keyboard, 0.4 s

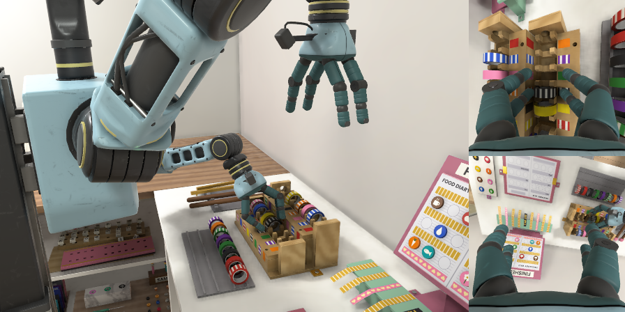R 142 116 603, 0 100 0, -47 0 88, 112, tips 19 -66 131, 19 66 131, -19 66 131, -19 -66 131. L 78 445 858, 48 79 -38, -87 41 -26, 44, tips 19 30 131, 19 -30 131, -19 -30 131, -19 30 131. Base. Camera 532, -1 30 95, 100 3 0

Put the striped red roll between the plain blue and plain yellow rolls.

L> a12 r42 s15 j1
